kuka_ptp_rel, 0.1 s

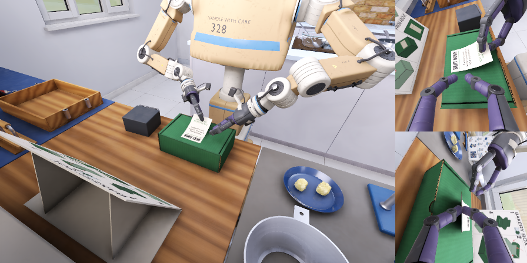R joints 21 34 -73 118 10 -34 56, 361 -9 918, 61 68 -41, 57 -1 82, 0, tips 0 -5 145, 0 7 146. L joints 62 36 -74 93 -51 2 131, 423 67 932, 11 -71 -70, -98 2 -17, 13, tips 0 15 147, 0 -14 147. Torso joints 555. Base. Camera 912 230 1319, -72 -33 -61, -43 90 2

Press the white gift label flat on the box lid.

R: PTP_REL {A1 0.00, A2 0.01, A3 0.02, A4 0.09, A5 -0.01, A6 -0.08, A7 0.00}
L: GRIP(13.0)
